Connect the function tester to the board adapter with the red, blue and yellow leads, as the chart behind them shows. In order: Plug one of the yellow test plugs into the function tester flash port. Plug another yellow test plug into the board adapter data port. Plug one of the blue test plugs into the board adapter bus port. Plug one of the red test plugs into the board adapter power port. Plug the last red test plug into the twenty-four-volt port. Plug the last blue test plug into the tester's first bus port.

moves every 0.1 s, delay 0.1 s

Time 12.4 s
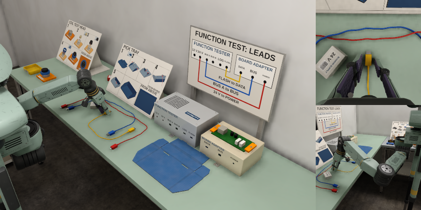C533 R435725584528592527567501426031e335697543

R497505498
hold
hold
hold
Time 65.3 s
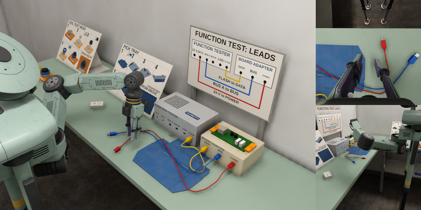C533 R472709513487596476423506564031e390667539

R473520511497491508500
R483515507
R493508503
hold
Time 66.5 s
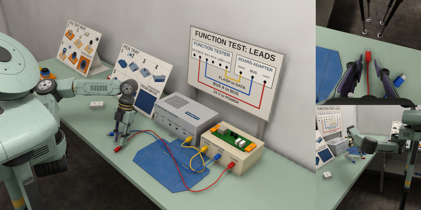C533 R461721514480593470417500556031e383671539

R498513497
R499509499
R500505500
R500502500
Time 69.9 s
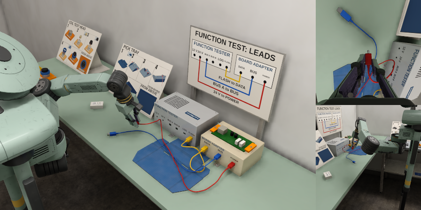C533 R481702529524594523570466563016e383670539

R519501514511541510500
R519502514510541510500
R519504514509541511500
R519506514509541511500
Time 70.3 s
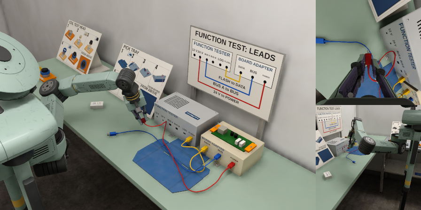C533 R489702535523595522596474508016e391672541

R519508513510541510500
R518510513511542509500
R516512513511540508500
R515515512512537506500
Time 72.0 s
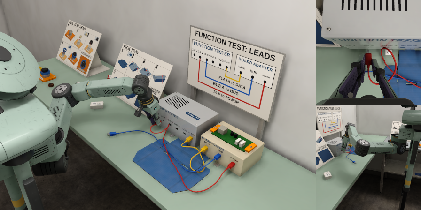C533 R503714546526593524568500427016e400678543

R505500504e505504501
R505499504
R505500504
R504500505
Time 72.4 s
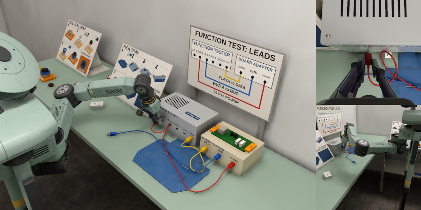C533 R505714547526594524568500427016e402679544

R505500505
R506500506
R506500506
hold
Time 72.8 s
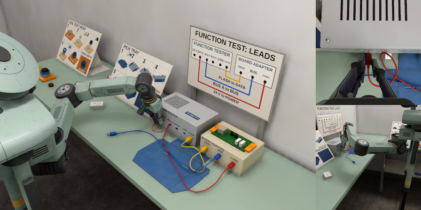C533 R506714548525594523568500427016e403679544

hold
hold
R500500501
R499500500
R498500499
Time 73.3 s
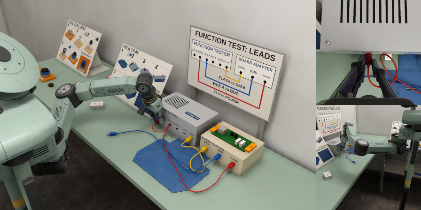C533 R506714549526594524568500427016e403679544

hold
hold
R500500500500500500500
hold
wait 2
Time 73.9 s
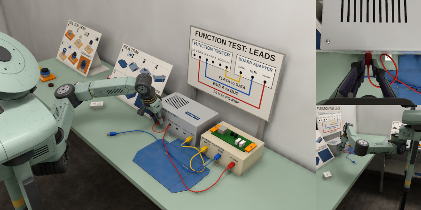C533 R506714549527593524568500427016e402679544

R499500500500500500510
hold
hold
hold
hold
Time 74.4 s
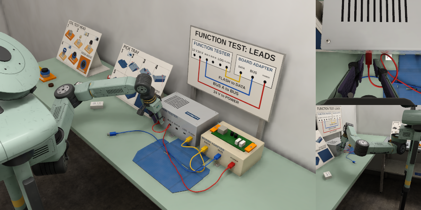C533 R505714549527593524568500427026e402679544

hold
R498494498500500501505
R494488497500498501500
R489483495497490500500
R483484495494480499500
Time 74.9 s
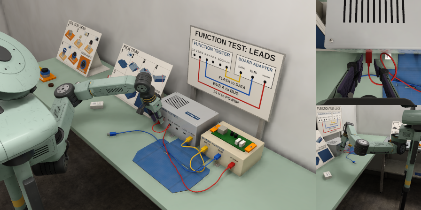C533 R504711548526593525570500428031e401677543

R480487496492470497500
R478491496492463495500
R477494497492460492500
R476496498493460491500
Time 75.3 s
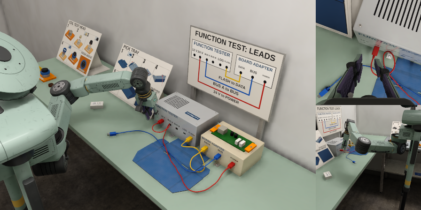C533 R496706546520595525593489465031e396673542

R476498498493460490500e479501497
R476499497493460489500e479503497
R476500498492461490500e479505497
R475500498492461491500e480502496
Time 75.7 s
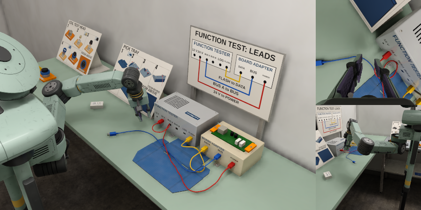C533 R486705545520594527594474521031e387674541

R476502498491461493500e479486491
R477502498490461495500e480478489
R476503498488460499500e487480491
R476505497488461502500
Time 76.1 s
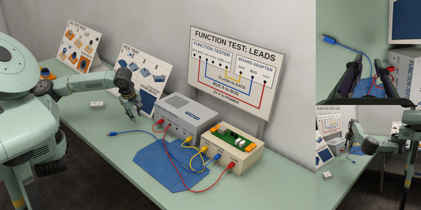C533 R476706544514596525565472571031e380668537

R476508497488461507500
R476509496488461512500
R478510497490463516500
R478511497491465519500
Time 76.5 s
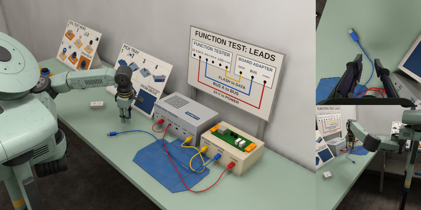C533 R466709543492599510519492598031e382663536

R480512497493471519500
R481512497495476517500
R485512497498485512500
R488511498499493506500
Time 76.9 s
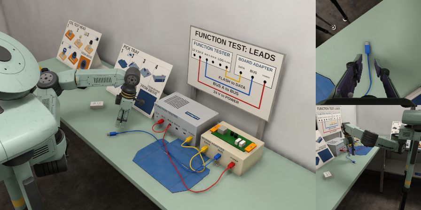C533 R458714541467594494481500598031e388660537

R493507499
R497503500
hold
hold
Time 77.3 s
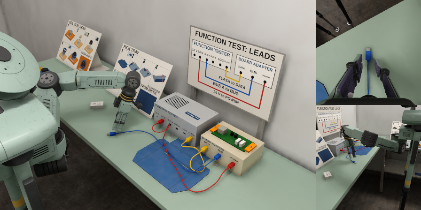C533 R455716541465593492478500598031e387660537

R497506499
R494512498500501500500
R494517498500502500500
R496518498
R498515499
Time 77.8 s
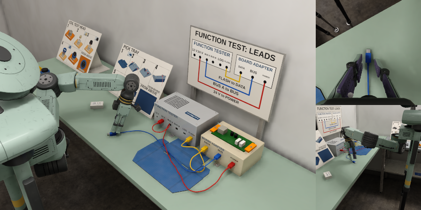C533 R454721540465593493480500598031e385663537

R499510500
hold
hold
R500500500
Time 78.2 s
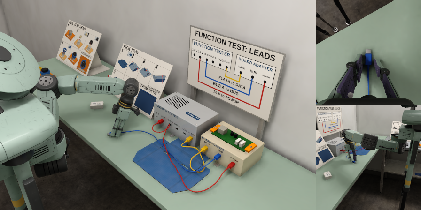C533 R453725540465593493480500598031e385664537

hold
R500500500500500500469
hold
hold
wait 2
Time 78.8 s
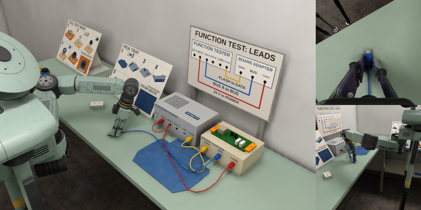C533 R453725540465593493480500598017e385664537

hold
hold
hold
hold
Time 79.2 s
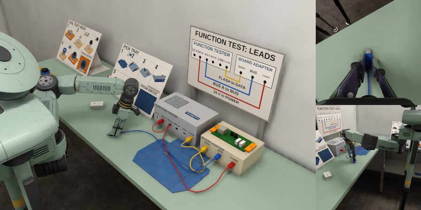C533 R453725540465593493480500598016e385664537

hold
R501493500
R503485500500502498500
R506476499502510492500
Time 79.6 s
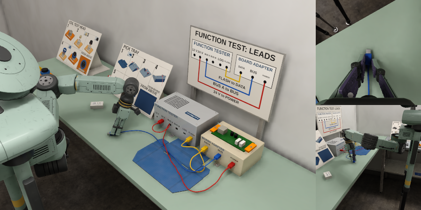C533 R454722540466594493481500598016e385663537

R509471499504519485500
R513469499506528481500
R518470499507534480500
R523474498509537483500
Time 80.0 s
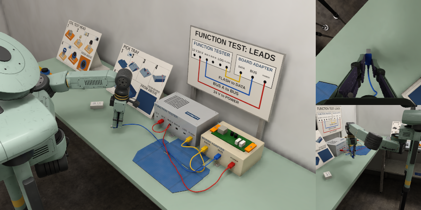C533 R459710540489599509516493599016e376663534

R528477497511539485500
R531482496511540490500
R534486495511541495500
R535491494511541500500
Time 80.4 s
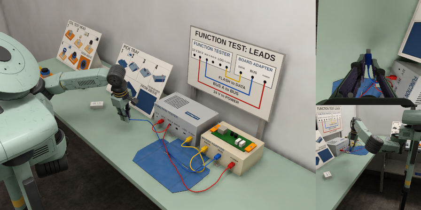C533 R471702538513597522564474573016e377667536

R536494494512542503500
R535497494511541506500
R535498494509541509500
R536499494508541511500
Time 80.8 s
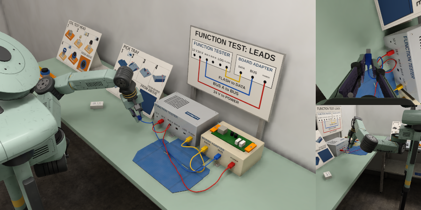C533 R486700536520594526594474521016e389667539

R536500494508542511500
R536501494508542510500
R535503494508542509500
R535506495509542507500
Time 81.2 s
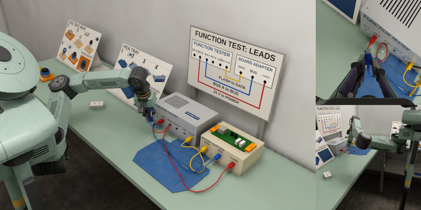C533 R500700533521595524592490463016e403667541

R534511496510540505500
R525524499508529503500e515516504
R514534502505516501500e506521505
R503531507502506500500e495520505
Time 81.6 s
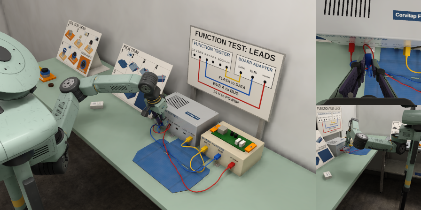C533 R511709533525594524569500428016e411672542

R495518509
R494507506
hold
R500500500
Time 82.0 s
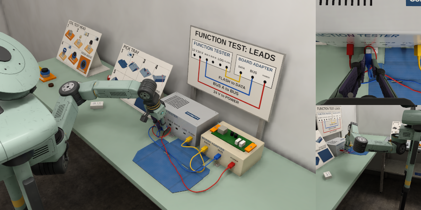C533 R509714535526593524568500427016e408675543

hold
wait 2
R501500501
R503500503
R505500504
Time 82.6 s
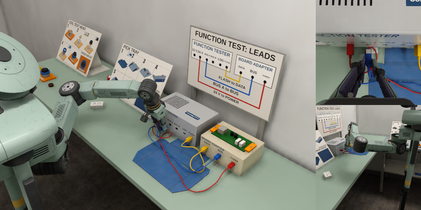C533 R510714535526593524568500427016e409675543

R505500504
R505500504
R504500504
R504500504
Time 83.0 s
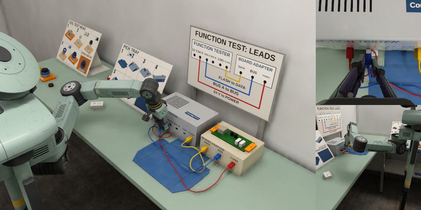C533 R512714537526594524568500427016e410675543

R504499505
R505500505
R505500506
R505500506501500499500
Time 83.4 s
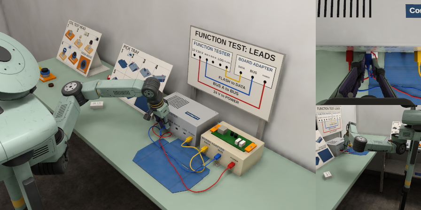C533 R513714538525594524568500427016e412675543

R506500507
hold
hold
hold
